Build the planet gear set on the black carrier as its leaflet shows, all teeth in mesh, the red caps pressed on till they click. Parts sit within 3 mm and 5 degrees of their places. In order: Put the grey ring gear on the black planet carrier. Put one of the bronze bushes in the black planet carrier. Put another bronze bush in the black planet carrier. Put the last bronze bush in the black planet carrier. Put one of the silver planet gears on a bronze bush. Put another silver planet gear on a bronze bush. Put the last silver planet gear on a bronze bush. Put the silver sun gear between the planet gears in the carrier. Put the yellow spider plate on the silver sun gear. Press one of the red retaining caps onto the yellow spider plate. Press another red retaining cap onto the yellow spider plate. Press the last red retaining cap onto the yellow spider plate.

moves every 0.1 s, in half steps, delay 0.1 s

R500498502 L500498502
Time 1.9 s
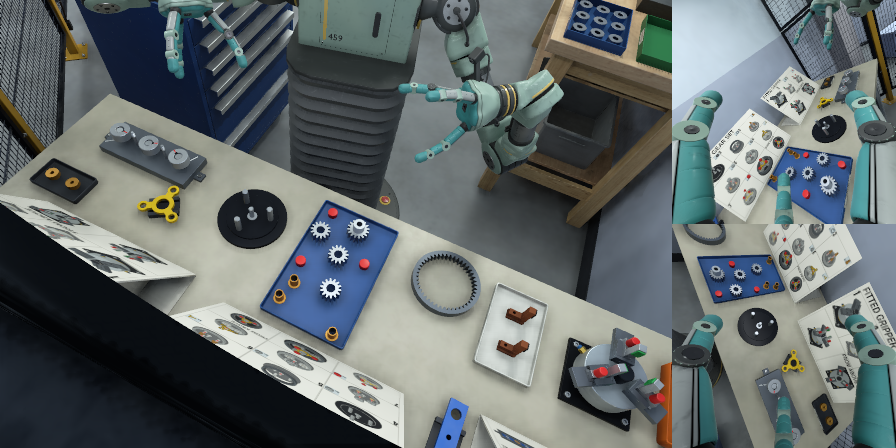C557 R446636423518573434404498471142t500418647i571541647m429541647e385636484 L551639401403507478479510597142t500582647i571459647m429459647e624699436

B504503505
B514511518
B526521535
B535529547
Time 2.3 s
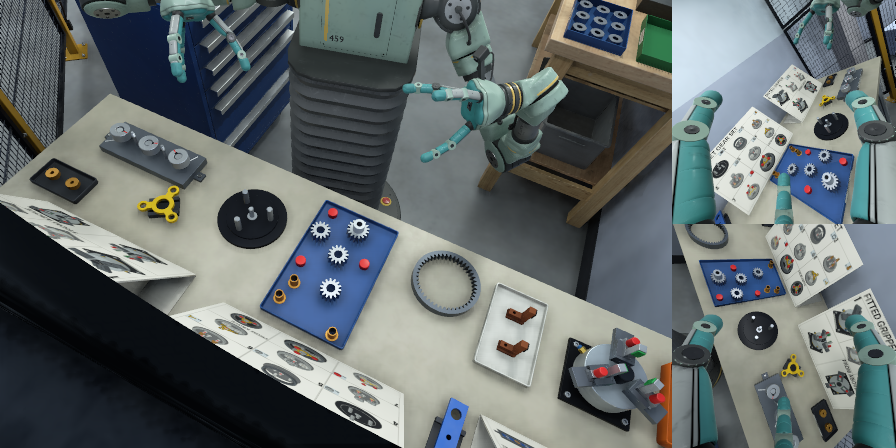C557 R452636415522573435406499466142t500418647i571541647m429541647e390636470 L558638398404507473474511596142t500582647i571459647m429459647e631699435

B538532550
B535529545
B526521534
B513510518
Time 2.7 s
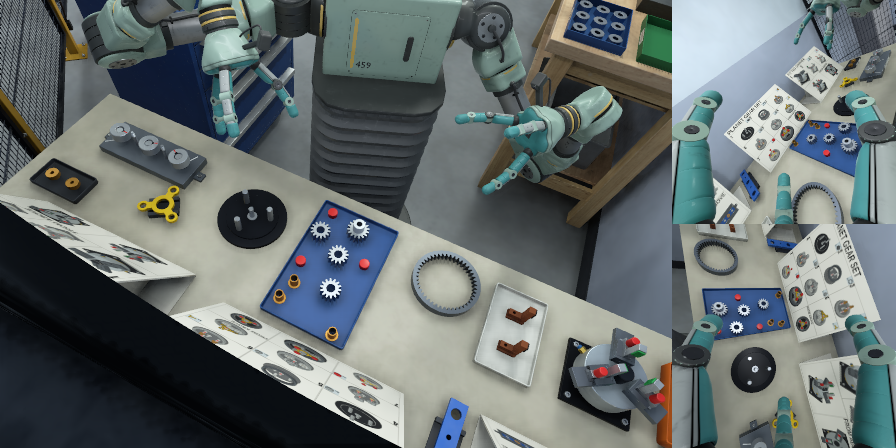C557 R478637385530574440411498454142t500418647i571541647m429541647e405636436 L585640382408507461461509592142t500582647i571459647m429459647e649699432

hold
R483496517
hold
L507502489
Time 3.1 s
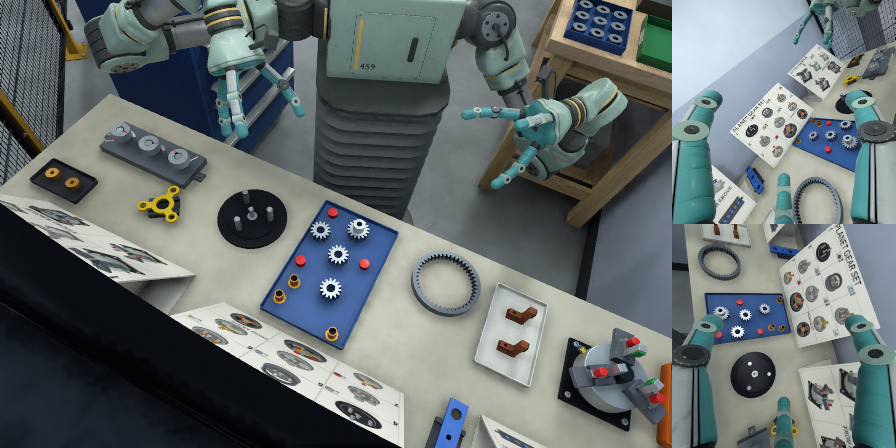C557 R476636388531573439411498454142t500418647i571541647m429541647e406636435 L583638387409507460461511591142t500582647i571459647m429459647e650699433

hold
hold
hold
hold
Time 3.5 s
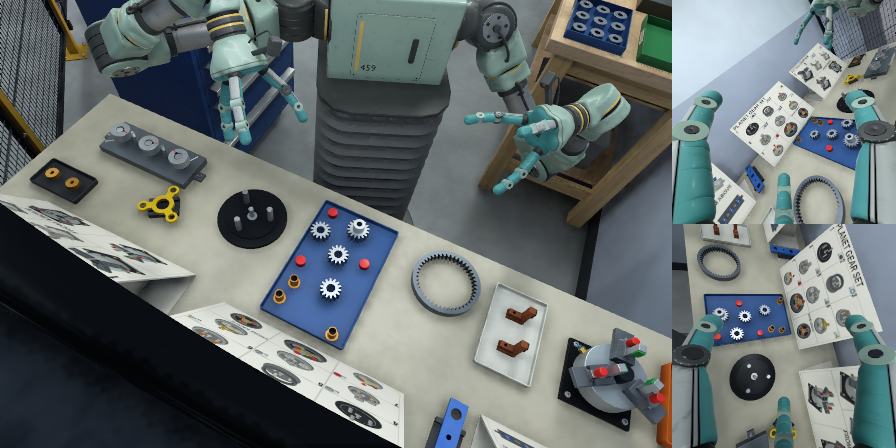C557 R478636386531574439411498453142t500418647i571541647m429541647e406636434 L585639384409507460461510591142t500582647i571459647m429459647e650699433

hold
hold
hold
hold
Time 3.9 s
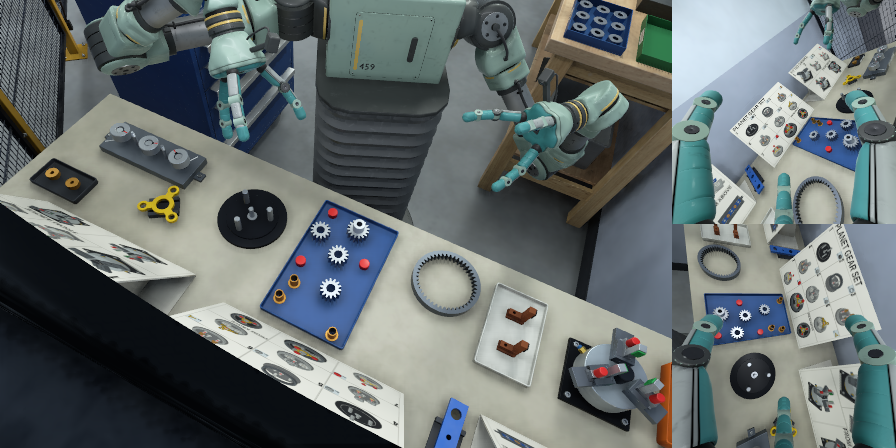C557 R477636386531573439411498454142t500418647i571541647m429541647e406636435 L584639385409507460461510591142t500582647i571459647m429459647e650699433

R507500491502502500500t500507500i494497500m506497500 L501508488504496498500t500493500i494503500m506503500
R513504479504502502500t500512500i490494500m510494500 L500518474510492495500t500488500i489506500m511506500
R521510460508504501500t500511500i490494500m510494500 L502536452519486491500t500489500i490506500m510506500
R534518443510506503500t500509499i491495499m509495499 L505548431527480488500t500491500i491506500m509506500
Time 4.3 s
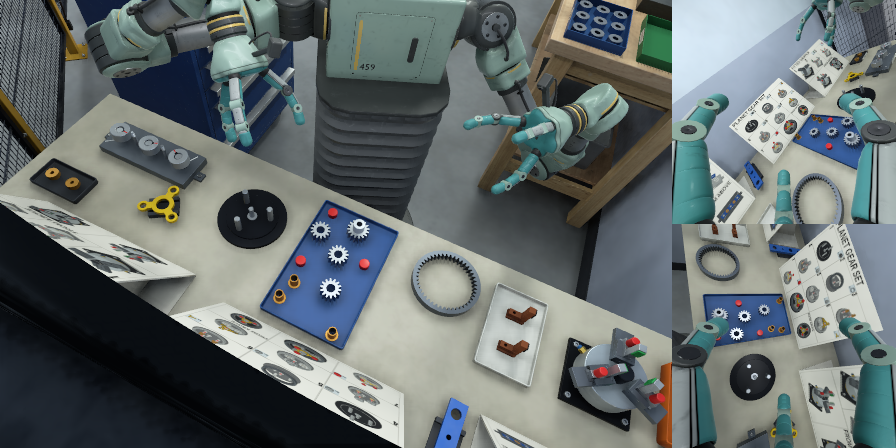C557 R479637383530575441411499455126t500429647i562536647m438536647e408636431 L584642380410512457457507590126t500571647i561464647m439464647e651698433

R547526432512508503500t500506500i491495500m509495500 L506560421531476486500t500494500i491506500m509506500e511480487
R559532426514510505500t500505500i490495500m510494500 L506562419533474486500t500495500i490506500m510506500e509478481
R565538427514510505500t500505500i490494500m510494500 L509564425535472483500t500495500i490505500m510505500e506478477
R569542431514510505500t500507500i490494500m510494500 L509562431535472483500t500493500i490505500m510505500
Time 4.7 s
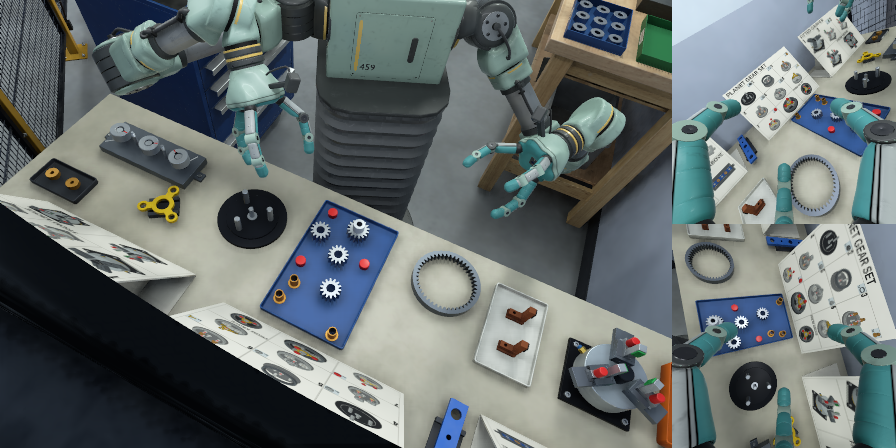C557 R487643370525580446409501459104t500436647i551530647m449529647e417635417 L585653366419528449445494583105t500564647i551471647m449471647e653694430

R574546436514510505500t500508500i490494500m510494500 L509562437535472483500t500492500i490505500m510505500
R576548442514510505500t500508500i490494500m510494500 L510560443535472483500t500492500i490506500m510506500
R580552448514510503500t500508500i490494500m510494500 L512560447535472483500t500492500i490506500m510506500
R581554454514510503500t500508500i490494500m510494500 L515558453533472484500t500492500i490506500m510506500
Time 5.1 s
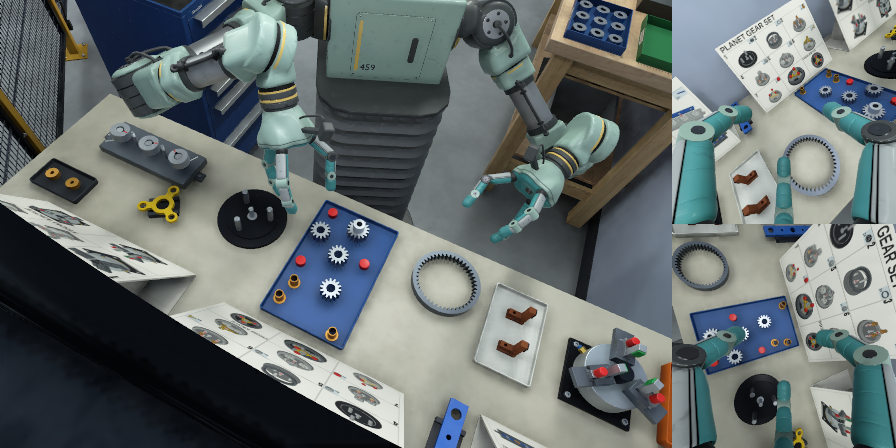C557 R500652359520586453406502465080t500446647i539523647m461522647e430635404 L587665355432548444431484571081t500554647i539477647m461477647e654689425

R583558460514510503500t500509500i490494500m510495500 L513556459533474484500t500491500i490506500m510506500
R584560466514510505500t500511500i495497500m505497500e582506448 L513554465535474483500t500490500i495503500m505503500
R584562472514510505500t500512500i496498500m504498500e581498454 L514552471535472483500t500488500i496503500m504503500
R584562476514512505500t500512500e583500458 L514550477535472483500t500488500
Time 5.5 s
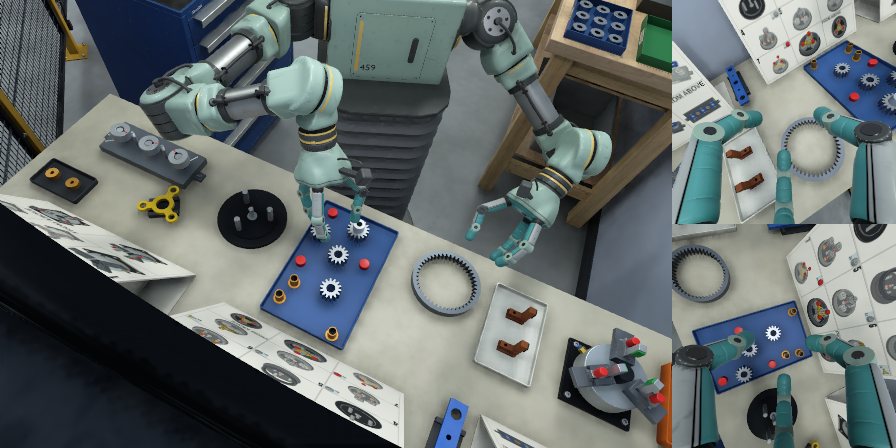C557 R514663352515590460404503471059t500458647i531518647m469518647e444636395 L589675348446565446419479555060t500543647i531482647m469482647e654683420

R585562482516512503500t500505499i491495498m509494498e587508460 L515546483535472483500t500494498i490506497m510506497
R585566488518512503500t500503500i499499500m501499500e590508465 L513544489535474483500t500497500i499500500m501500500e502456466
R586566492518512505500t500502500i501500500 L514540493533474484500t500498500m499499500e506448468
R586564496518512505500 L514536497533474484500e508440471
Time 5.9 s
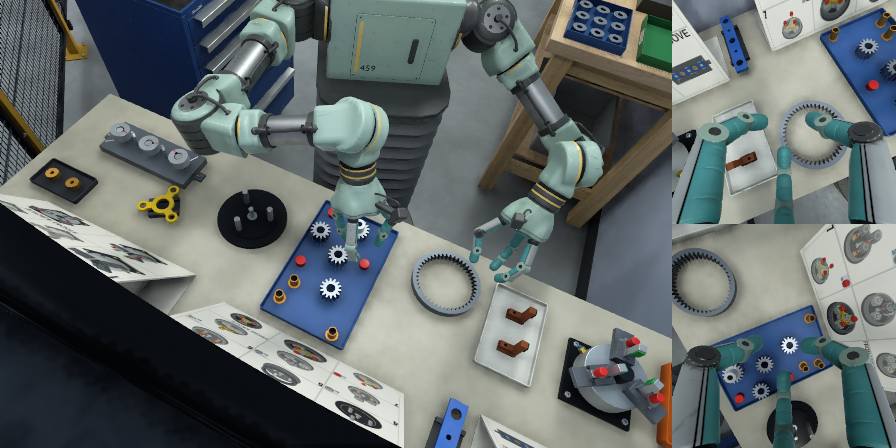C557 R529674348510595469402504478049t500465647i527516646m473515646e458637388 L592684345462580454410478537050t500536647i527484646m473484646e654676415

R586566502518512505500 L514536503535472483500e504442470
R587566506520514505500m499501500 L515532509535472485500e500444468
R585564508522514504500e603516486 L513530513535474485500e496446468
R583566510523514506500 L511528515535474483500e492450469
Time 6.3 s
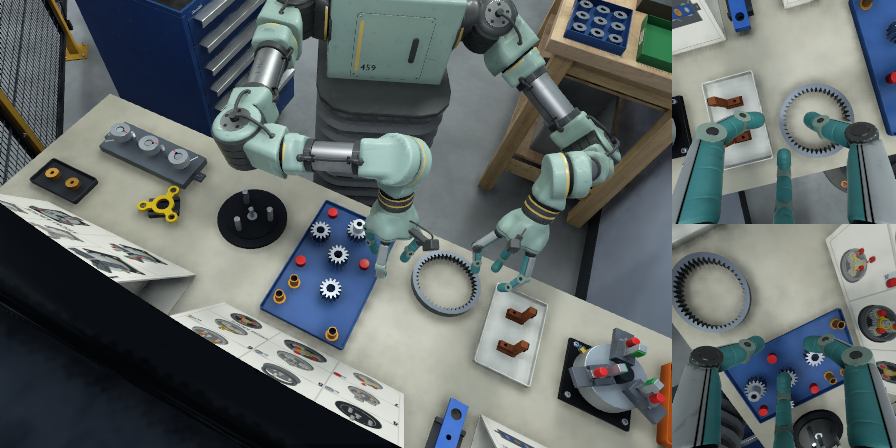C557 R542685348506598479401503486051t500466647i529517647m471517647e471640385 L595690346475590464404481520052t500534647i529483647m471483647e655669411

R577562512521514507500 L509526519535474483500e488448467
R571560515520514505500 L506526524535474483500e484452467
R559556516518512503500 L504528528535474483500e482456469
R549552514516510503500 L504530530533474484500e480464471
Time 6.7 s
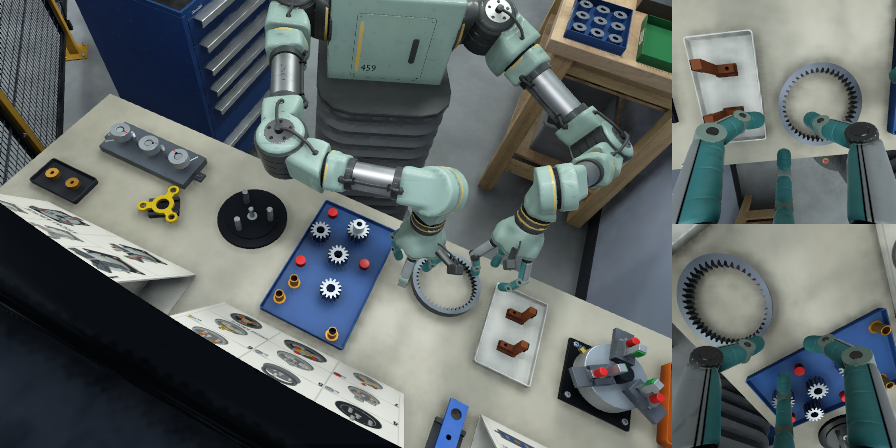C557 R557697350501600494400501495051t500466647i529517647m471517647e492645384 L598697350490598484401490500052t500534647i529483647m471483647e653658405

R535552513512508503500 L504536532531476486500e480478477
R521548513508506501500 L504542532527478488500e483490483
R509542509 L504548522518486493500e489500491
R502536506502502500500 L501548512
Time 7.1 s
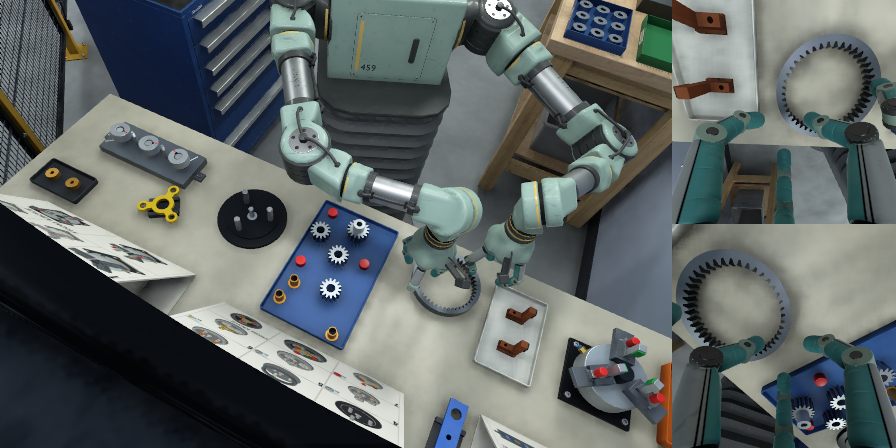C557 R562706352500600500400500499051t500466647i529517647m471517647e499650385 L599704355499600499401499486052t500534647i529483647m471483647e651655403

R498528504 L498540506502498498500
R498518502 L498528504
R498510502 L498516502
L498506502
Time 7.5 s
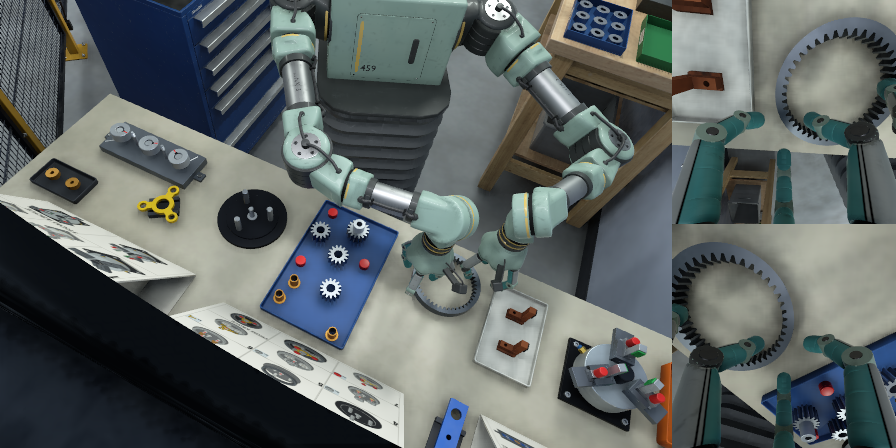C557 R562710352500600501400500500051t500466647i529517647m471517647e500653386 L600710355500600500401500485052t500534647i529483647m471483647e651658403

hold
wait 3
R496494504 L496494502
R494494506 L496494504
hold
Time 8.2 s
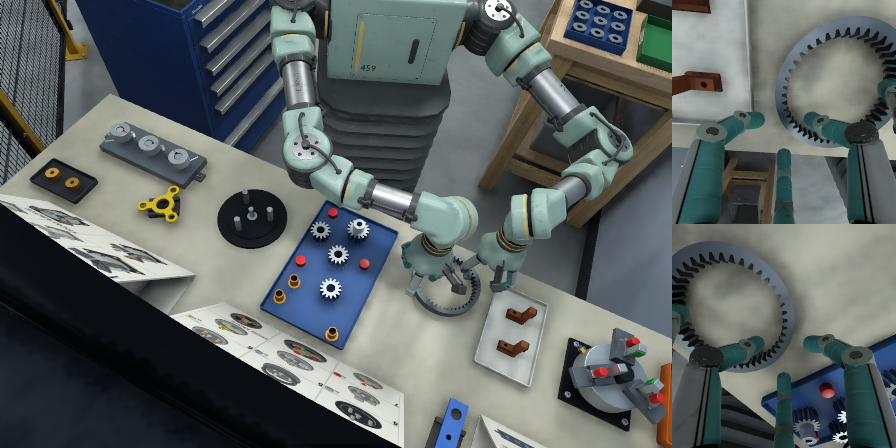C557 R562711352500600500400500500051t500466647i529517647m471517647e500653385 L599710355500600500401500485052t500534647i529483647m471483647e651658403

L496494504
hold
R498496502
hold
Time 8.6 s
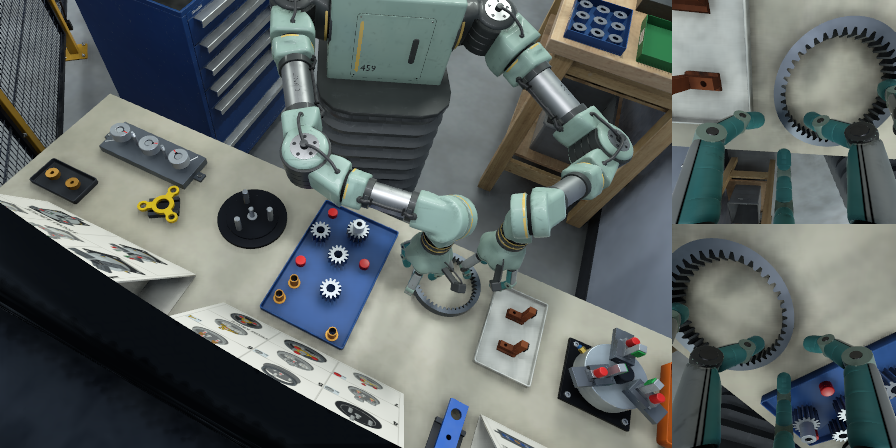C557 R562710353500600500400500500051t500466647i529517647m471517647e499653385 L599710355500600500401500485052t500534647i529483647m471483647e651658403

Rt500503500i498499500m502499500 L498498502t500497500i497502500m502501500
R498508504t500505500i496498500m505497500 L498508504t500495500i495503500m504502500
R498520504t500505500i496498500 L498520504t500495500
R498530504t500505500i496498500m505497500 L498532504t500495500i495503500m504502500
R498532504t500505500i496498500m505497500 L498534504t500495500i495503500m504502500
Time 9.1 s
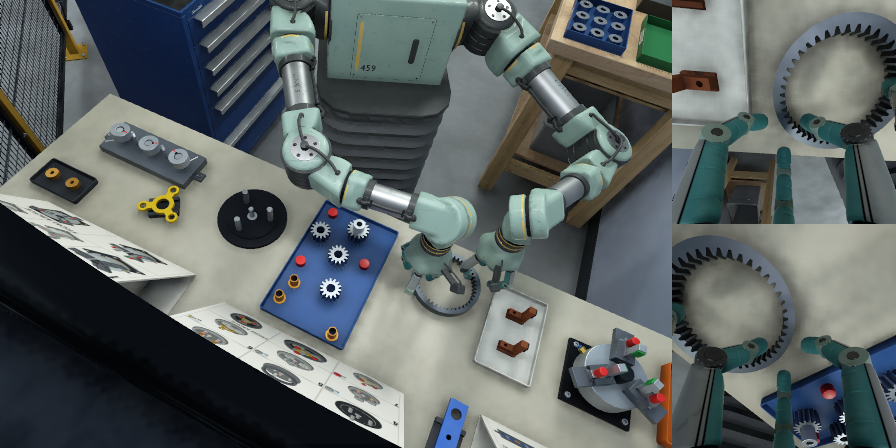C557 R562713353500600500400500500041t500472647i526515647m475514647e500655386 L599713356500600500401500485042t500528647i524486647m474485646e651659403

R498528504t500505500i496498500m505497500 L498530504t500495500i495503500m504503500
R498522504t500505500i496498500m505497500 L498522504500500500500t500495500i495503500m504503500
Rt500505500i496498500m505497500 L498512502t500495500i495503500m504503500
Rt500505500i496497500m505497500 Lt500495500i495503500m504502500
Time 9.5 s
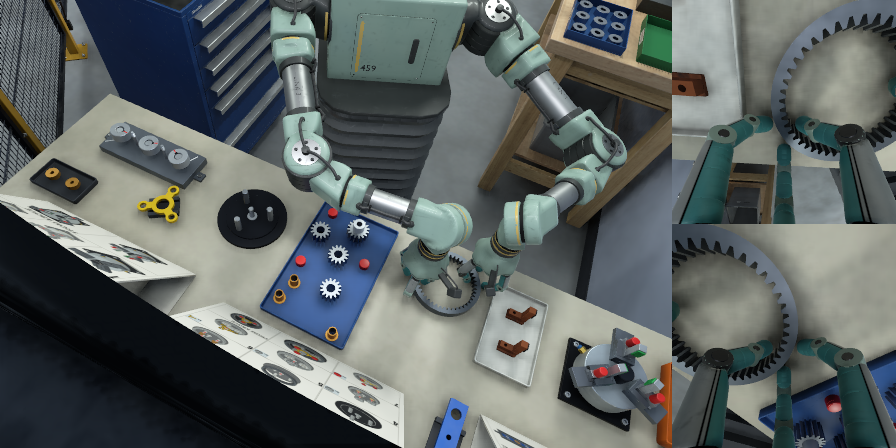C557 R562718353500600500400500500029t500478647i521512647m481511647e500657386 L599718356500600500401500485029t500522647i519489647m479488647e650662404

R498498502t500505500i496497500m505497500 Lt500495500i495503500m504502500
Rt500505500i496497500m505497500 Lt500495500i495503500m504502500
Rt500505500i495498500m505497500 Lt500495500i495503500m504502500
Rt500501500i495498500m501500500 Lt500500499i495503500m504502500
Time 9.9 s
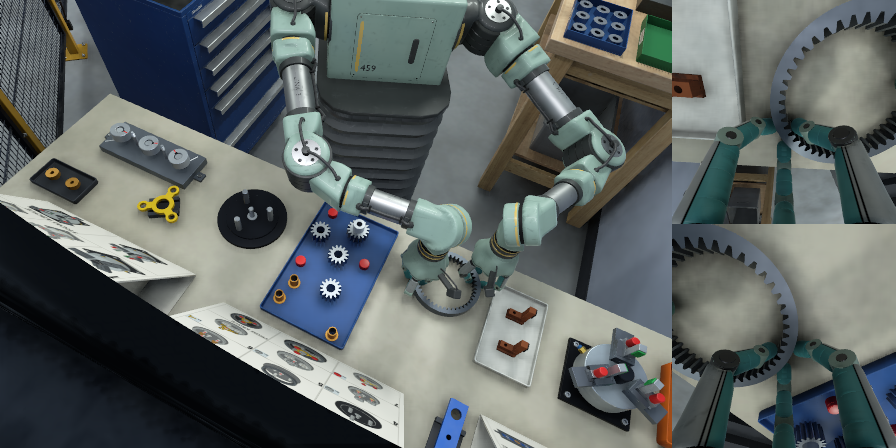C557 R562718353500600500400500500019t500483647i517509647m486509647e500657386 L599718356500600500401500485019t500518647i514492647m483490647e650662404

Ri495498500 Lt500501499i499501499m504502500
Rt500499499i495497500 Lm504503500
Rt500507497i494496496m509494495 Lm504503500
Rt500514494i487491491m517489490 Lm505503500
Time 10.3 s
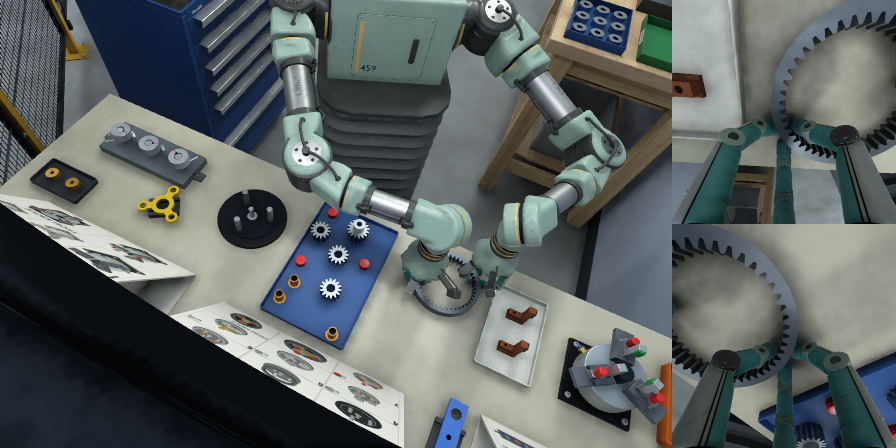C557 R562718353500600500400500500016t500483646i512508647m487509647e500657386 L599718356500600500401500485017t500519646i512492647m487492647e650662404

Rt500520490i481487485m523485484 Lt500495498i492505496m506504496
Rt500520490i484487488m517486488 Lt500488495i484510491m514509491
Rt500520489i487486489m511486491 Lt500482491i477514485m519513485
Rt500518490i487486490m509486492 Lt500482491i482514487m515512488
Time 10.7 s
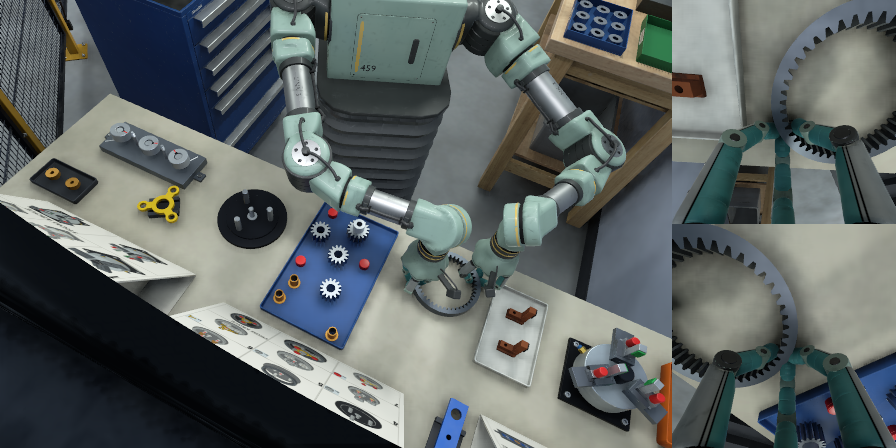C557 R562718353500600500400500500007t500485646i508508644m496508643e500657386 L599718356500600500401500485007t500517646i506493644m494494644e650662404

R498492504i488485490m509485492 L496492504t500481491i483513487m513512490
R498482504 L496482504t500482490m513512490
R498468504t500519490m508484492 L496468502t500482491m513513490
R500450502 L496448502
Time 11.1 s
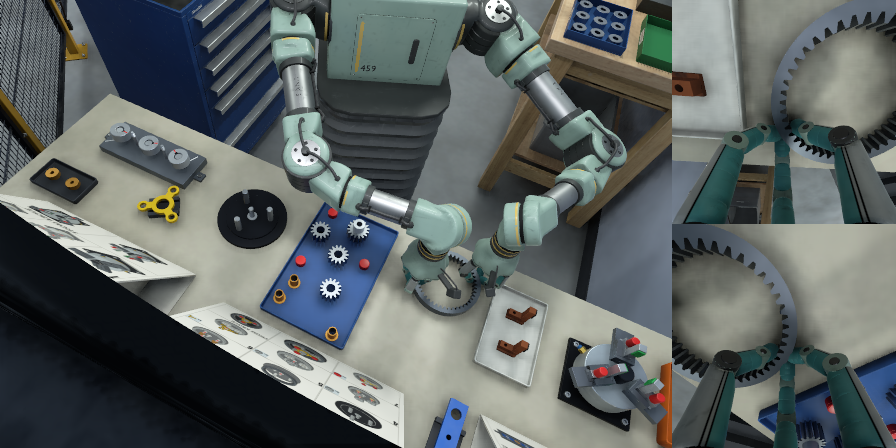C557 R562717353500600501400500500007t500484646i508508644m496507644e499656386 L599717356500600500401500485007t500517646i505493644m494494644e651661404

R496434504i489484490 L494434502500502500500
R489420511498504500500 L486418501500506500500i485514487m512514490
R469418520498510500500t500520489m507484492 L468418504500512500500e482460475
R437438537498518500500 L433436513498518500500
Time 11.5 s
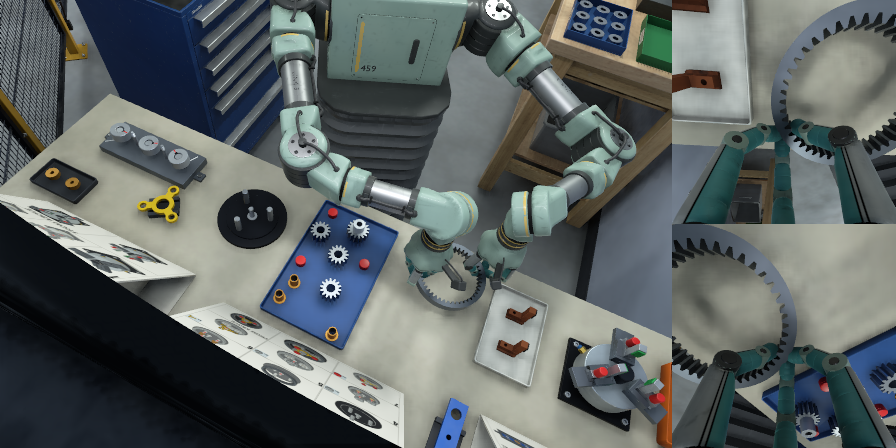C557 R560705354499600500400499502007t500484647i508507644m496507644e496649385 L598706356500600501401500488007t500517646i504493644m493494644e650654402

R403462549500522500500e397502495 L401460521500522500500
R382480559500524498500i490484490m505484492 L377478525500524500500i485515487m511515490
R374490561500526498500 L370488528500526500500
R374494563500526500500 L368492530500526500500
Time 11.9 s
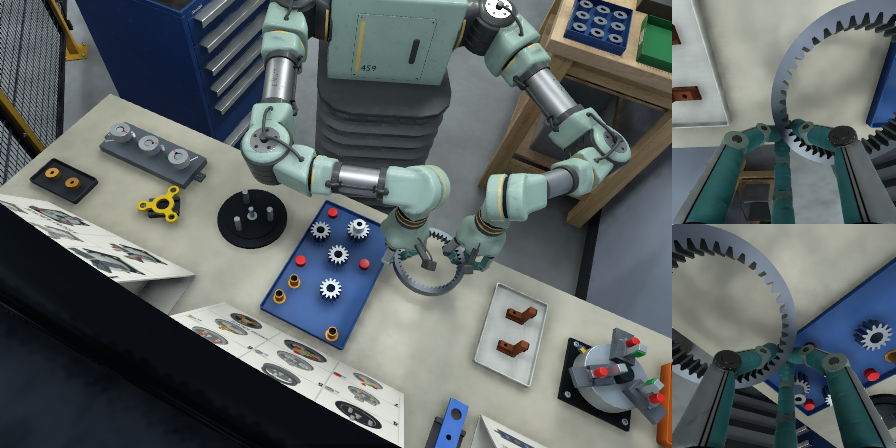C557 R543701363500600499401500515007t500484647i508507644m495507644e476650385 L580701360500600501400500501007t500517646i504493644m493494644e640653395

R382494561502524500500t500521488i491483490m504483493 L374494531500524500500i485516487m510515491e409510457
R392494554502518502500 L384492531498518502500e415502462
R401494545502512500500 L394494532498512502500e421496468
R412494536i492483491m503483494 L406494529
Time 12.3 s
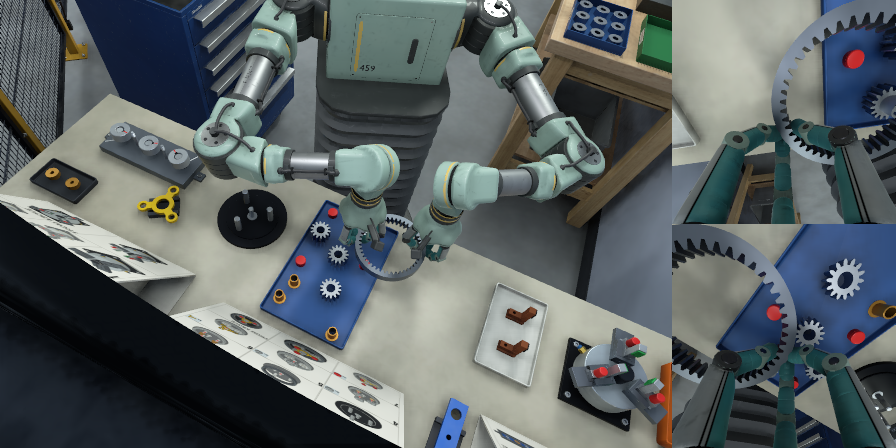C557 R526701372500600500403500526007t500484647i508507644m495507644e461652389 L563701364500600500401500512007t500517646i504493644m493494644e629654390

R424494530500502500500 L420494528t501482490m509516491
R438494525 L433494523
R453496519 L447494520500500500500
R467496514i493482491m502483494 L461494515t501482490m508515492
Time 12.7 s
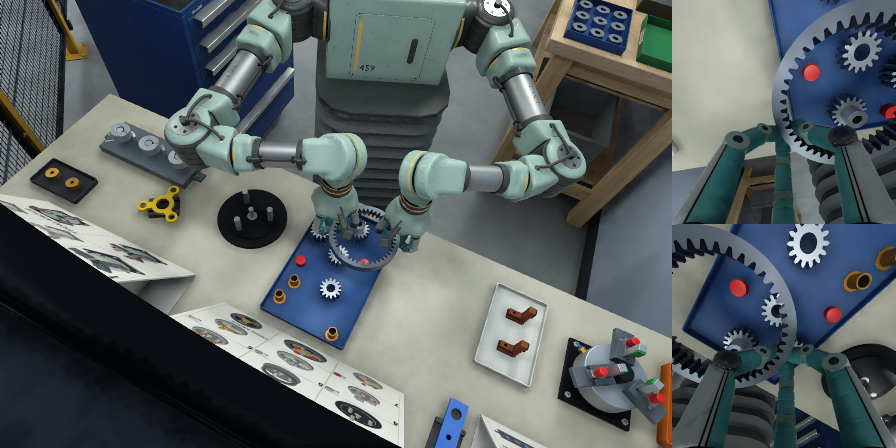C557 R512701377500600500404500528007t500484647i508507644m495507644e445652396 L549701369500600500401500514006t500517646i504494644m493495644e616653386

R479496510 L473494512
R490494507
Re498506502
Lt501482490i486516486m507516492
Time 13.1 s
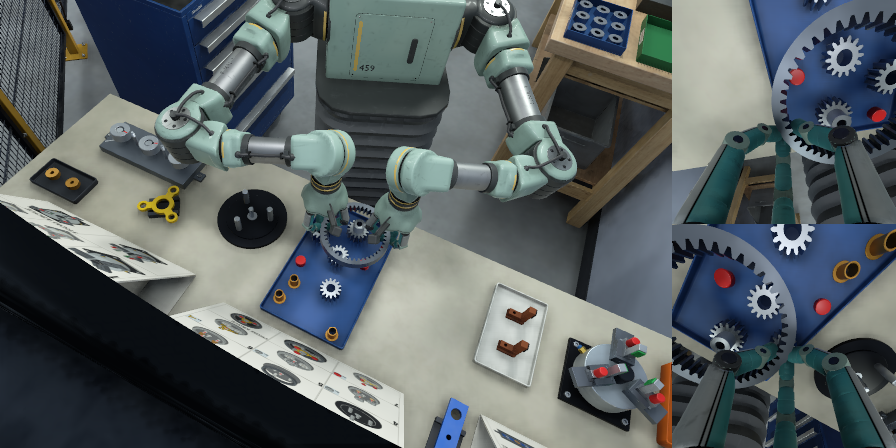C557 R509701378500600500404500528007t500484647i508507644m495506644e442653397 L546701371501600500401500514007t500517646i504494644m493495645e614653385

Rt500522487i493483491m502484495
hold
Lt501481490m506516493
B500499494
B500496481
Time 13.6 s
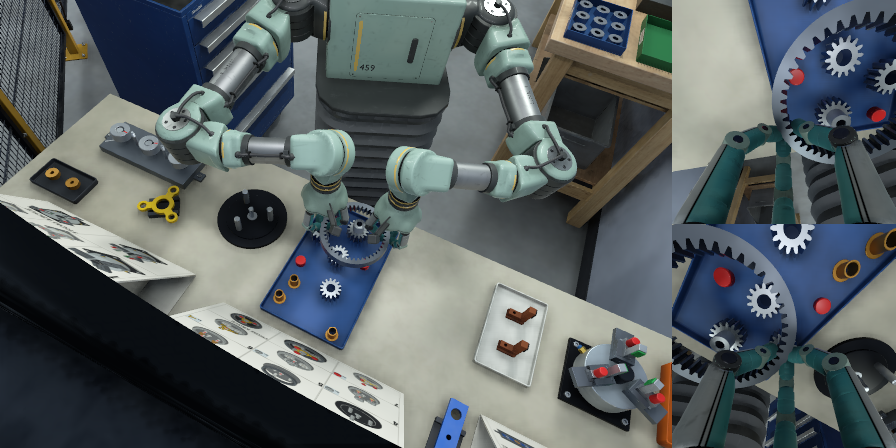C557 R509701378500600500404500528007t500484647i508507644m495507644e442653398 L546701371500600500401500514007t500517646i504494644m492495645e613653385

B500492465
Lt501481490i487516487 B500489451
B500486440
B500484432
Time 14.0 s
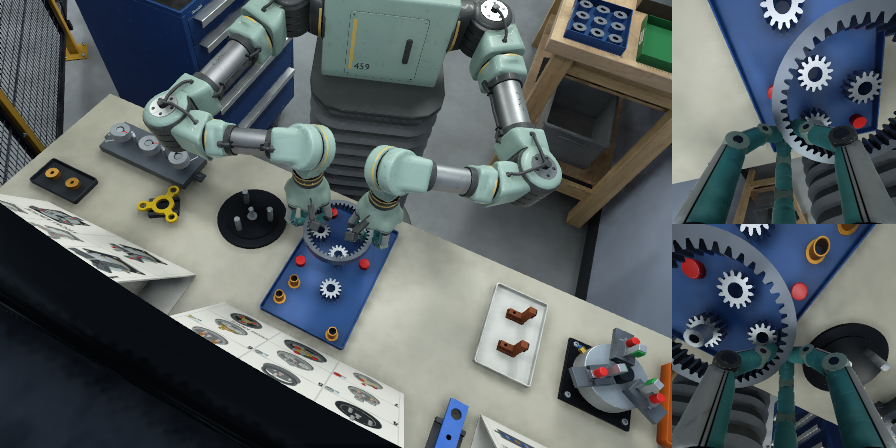C557 R493701383500600500408500539007t500484647i508507644m495507644e427653413 L530701371500600501403500525007t500517646i503494643m492495645e594653376

B500484429
B500485429
Lt501481489i488517487m506515493 B500485434
Rm501484495 B500487442
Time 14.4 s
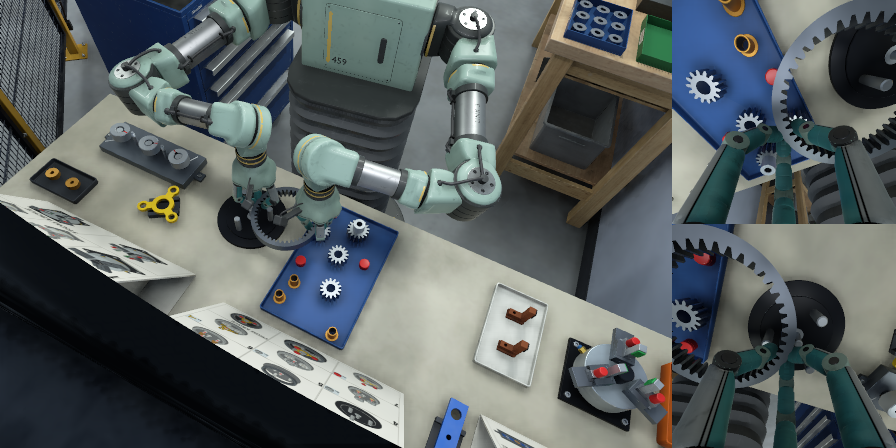C557 R469701394500600500416500555007t500484647i508507644m495507644e412653432 L502701376501600500410500543007t500517646i503494643m492495645e571653370

B500490454
B500493468
B500496484
hold
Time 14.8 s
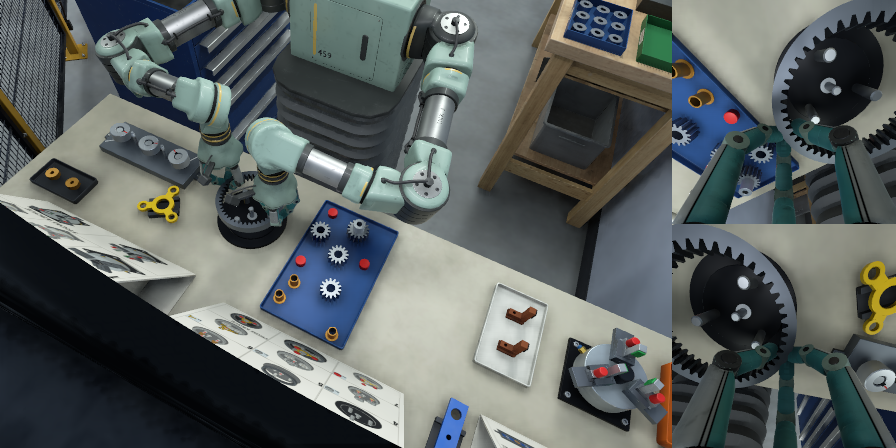C557 R451701406500600500425500567007t500484647i508507644m495507644e400653452 L482701383501600500417501555007t500518646i503494643m492495645e549653367

hold
hold
hold
Lt501481489i489518487m506514493
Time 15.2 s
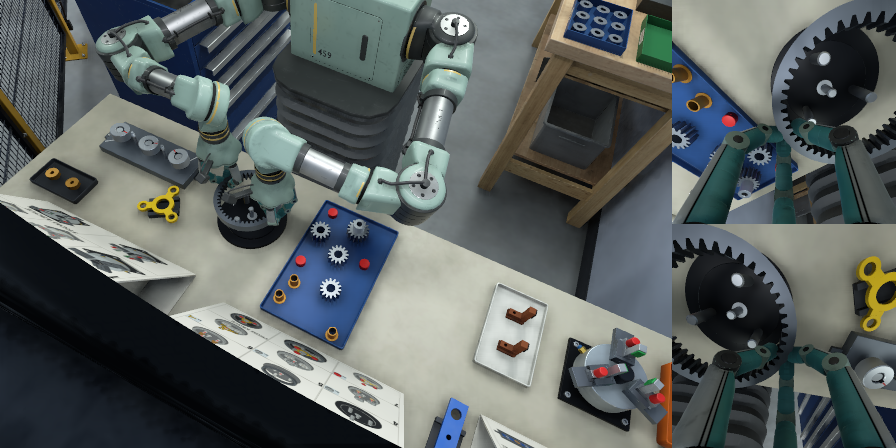C557 R452701406500600500426500567007t500484647i508507644m495507644e400653452 L482701383500600500417500556007t500517646i503494643m492495645e549653367

Ri493483492
hold
hold
R506502496t501523486i493483491 L500502500
